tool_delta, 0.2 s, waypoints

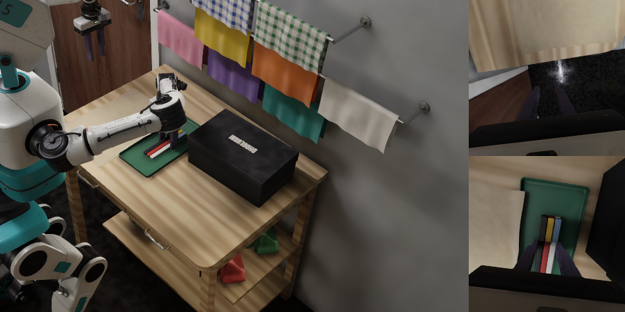R -134 1464 1563, 0 100 0, 74 0 -67, 47. L -423 1342 1887, 0 100 0, -70 0 -72, 38. Base. Camera 1480, 5 70 72, 100 -7 0

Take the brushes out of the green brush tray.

R500500500501501500493 L501500501500500499500 B499500500
